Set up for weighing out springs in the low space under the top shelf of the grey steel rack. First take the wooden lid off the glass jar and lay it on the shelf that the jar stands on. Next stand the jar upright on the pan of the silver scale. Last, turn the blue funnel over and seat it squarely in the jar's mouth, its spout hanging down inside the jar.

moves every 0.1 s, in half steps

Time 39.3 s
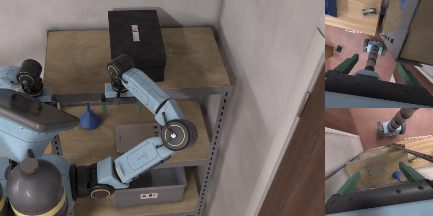C546 R476776509500600500401500486110e525741456 L402783507500600501599500513110e333759503

hold
R498506501501504506500
R497516504501510517500
R498530505505520533500
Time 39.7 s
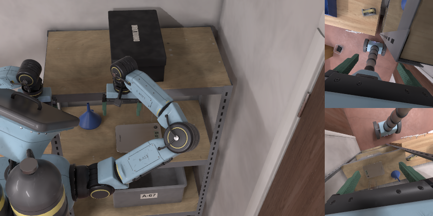C546 R475778509491600501401491492110e527744456 L401783507500600501599500514110e333759503

R497546508508530549500
R496546511507530552500
R495538509505526544500
R493530508504522536500
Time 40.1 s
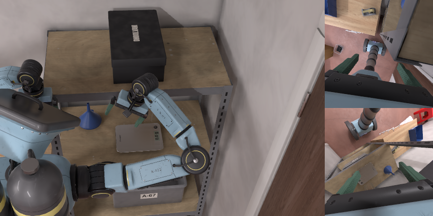C546 R475787511458590512410457511110e540773457 L402783506500600501599500513110e333759503

R491528509505520533500e503676563
R493532512504522538500e482688560
R497538512503526545500e466674527
R499540512505530548500e459658488
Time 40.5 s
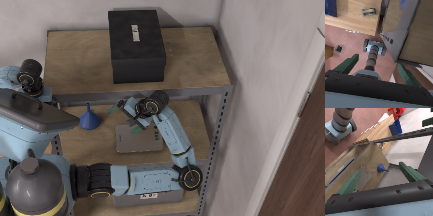C546 R473794514436573525431431524110e537812467 L402783507500600500599500513110e333759503

R500542513506536555500e439662469
R504544522503540558500
R512544545495544555500
R521542568486548551500
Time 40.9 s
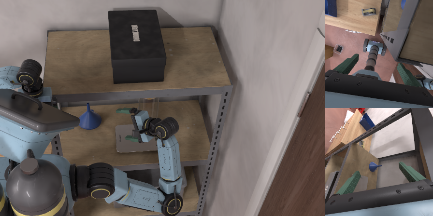C546 R476804521424542549476411539110e522844460 L402783507500600501599500513110e333759503

R527540585477550546500
R531538594474552543500
R534540597472554544500
R537542597470554545500
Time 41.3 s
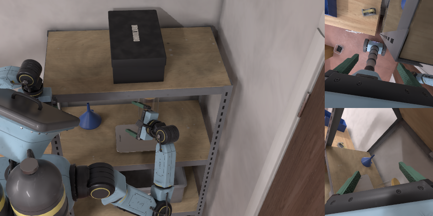C546 R483812541435529571525421555110e512854456 L401783507500600501599500514110e333759503

R537542597470554545500
R537542597472554544500e464520526
R536542596472554544500e460518537
R536542596470554545500e458512546
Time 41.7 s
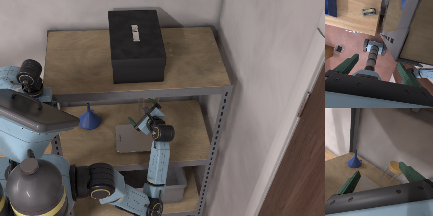C546 R492822562458527586570450550110e504859461 L401783507500600501599500514110e333759503

R538542595470554545500e456508556
R537544593471552542500e451504565
R536544589471552542500
R532540582474548539500
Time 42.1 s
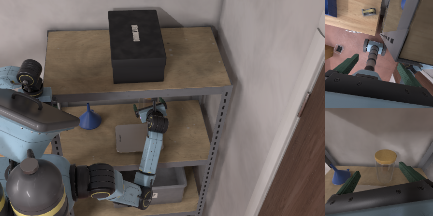C546 R501832581482536592596487524110e493860474 L402783507500600501599500513110e333759503

R523528562481536529500
R514516540486524518500
R509506518494512507500
hold
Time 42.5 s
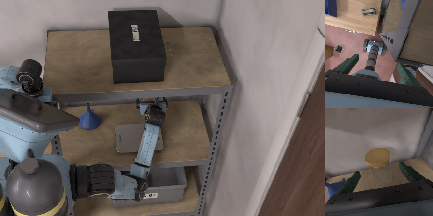C546 R504835588491541591600500510110e488858483 L401783507500600501599500514110e333759503

R500498500500500500500
hold
R499500507
R497504526
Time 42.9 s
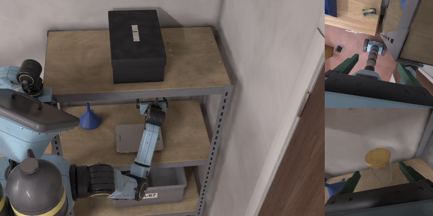C546 R504835590491541591600500510110e488858483 L401783506500600501599500514110e333759503

R494506547
R491508562e487478542
R492508563e485474543
R493504556e489476538
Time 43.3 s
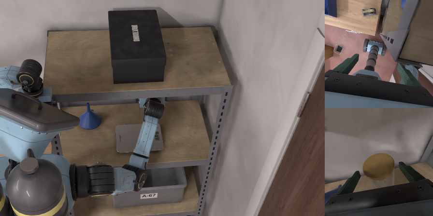C546 R502837603491542590600500510110e486853491 L401783507500600501599500513110e333759503

R494500545
R497500535
R497500526
R498500514
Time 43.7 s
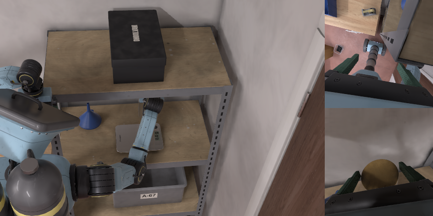C546 R502837610491542591600500510110e485849497 L401783507500600501599500514110e333759503

hold
hold
R500500500500500500460
R500500500500500500460
